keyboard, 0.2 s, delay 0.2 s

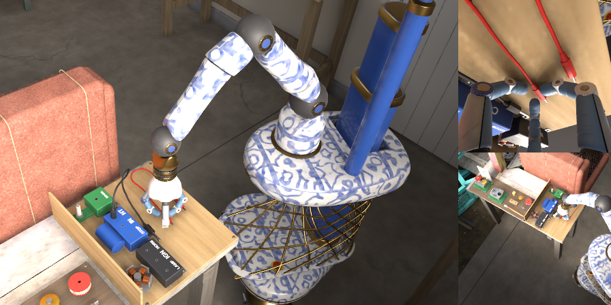R -57 1056 811, 2 99 -16, 92 -8 -37, 22, tips 0 -20 132, 16 9 131, -16 9 131. Camera 1787, 8 70 71, 99 -11 0

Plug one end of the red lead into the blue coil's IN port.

> f1 s1 z2 thumb 0 2 0 middle 1 -1 0
